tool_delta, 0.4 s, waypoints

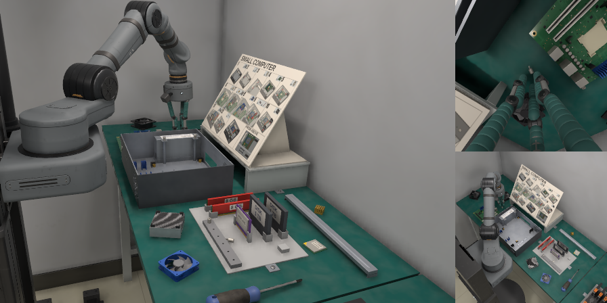R -154 448 1357, 5 100 1, -95 5 -30, 18. Base. Camera 491, 2 35 94, 100 -5 0

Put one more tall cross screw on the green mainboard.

R499501501494498480500 B500500500
